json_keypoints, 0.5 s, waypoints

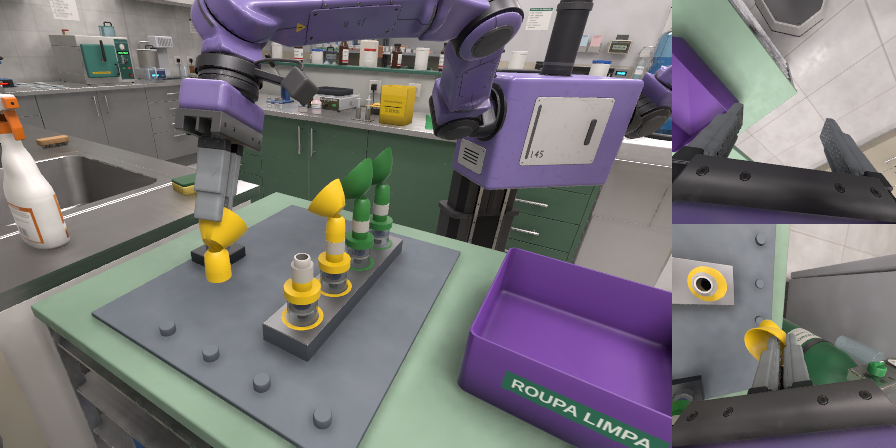R 440 -719 212, 37 -18 -91, 83 -39 41, 8. L 423 18 282, 0 0 -100, 0 100 0, 94. Base. Camera 810 -666 371, -88 19 -44, 20 98 4
{"right": {"points": [395.3, -697.5, 321.7, 428.1, -713.5, 206.5, 451.5, -724.4, 218.1]}, "left": {"points": [423.3, 18.1, 401.5, 423.3, 75.1, 281.5, 423.3, -38.9, 281.5]}, "base": [0.0, 0.0, 0.000]}

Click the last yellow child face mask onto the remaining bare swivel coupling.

{"right": {"points": [383.1, -682.2, 334.3, 422.3, -674.9, 220.7, 440.4, -671.4, 228.9]}, "left": {"points": [423.4, 18.0, 401.8, 423.5, 74.9, 281.7, 423.5, -39.1, 281.8]}, "base": [0.1, 0.0, 0.000]}
